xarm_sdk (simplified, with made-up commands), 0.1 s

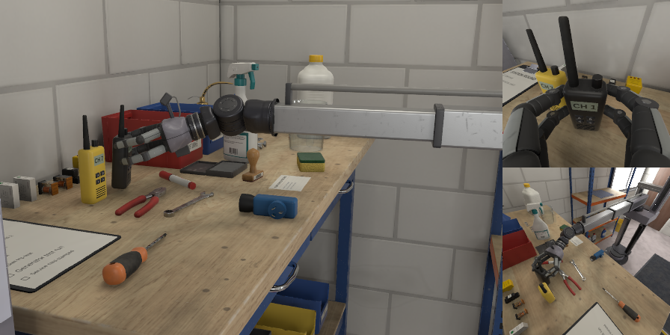R 1307 186 995, 86 42 -30, 44 -90 0, 51, tips 19 -34 146, 18 33 146, -18 32 146, -18 -34 146. Camera 649 1218 1256, 32 -92 -24, -94 -33 1
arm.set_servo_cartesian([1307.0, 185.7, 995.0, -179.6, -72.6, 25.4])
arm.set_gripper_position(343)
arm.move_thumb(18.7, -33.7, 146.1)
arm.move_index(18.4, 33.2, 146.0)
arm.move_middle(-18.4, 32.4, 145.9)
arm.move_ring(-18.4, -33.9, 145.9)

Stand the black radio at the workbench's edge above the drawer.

arm.set_servo_cartesian([1278.5, 197.8, 1022.3, -179.9, -78.8, 26.2])
arm.set_gripper_position(245)
arm.move_thumb(18.5, -6.2, 136.8)
arm.move_index(18.4, -7.9, 129.7)
arm.move_middle(-18.4, -7.9, 129.3)
arm.move_ring(-18.4, 6.3, 130.1)
